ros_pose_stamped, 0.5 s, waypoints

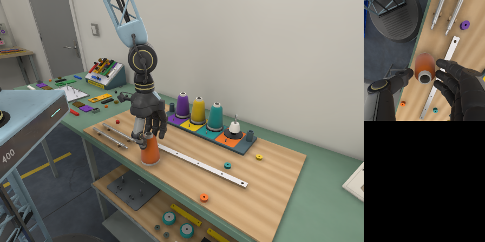R 440 195 114, 0 0 -100, 39 92 0, 53, tips 0 -39 176, 30 36 178, 0 37 178, -30 37 178. Base. Camera 531 -416 526, 3 87 -49, 100 -3 2
pose: {position: {x: 0.4396, y: 0.1947, z: 0.1138}, orientation: {x: 0.199, y: 0.980, z: -0.002, w: 0.002}}
gripper: {position: 0.0533}
thumb: {thumb_x: 0.0000, thumb_y: -0.0392, thumb_z: 0.1757}
index: {index_x: 0.0303, index_y: 0.0365, index_z: 0.1780}
middle: {middle_x: 0.0000, middle_y: 0.0375, middle_z: 0.1778}
ring: {ring_x: -0.0303, ring_y: 0.0365, ring_z: 0.1779}
base: {forward: 0.0000, left: 0.0000, turn_left: 0.000}

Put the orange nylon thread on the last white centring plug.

pose: {position: {x: 0.4397, y: 0.1949, z: 0.1057}, orientation: {x: 0.199, y: 0.980, z: -0.001, w: 0.003}}
gripper: {position: 0.0355}
thumb: {thumb_x: 0.0000, thumb_y: -0.0314, thumb_z: 0.1741}
index: {index_x: 0.0303, index_y: 0.0310, index_z: 0.1770}
middle: {middle_x: 0.0000, middle_y: 0.0304, middle_z: 0.1771}
ring: {ring_x: -0.0303, ring_y: 0.0327, ring_z: 0.1769}
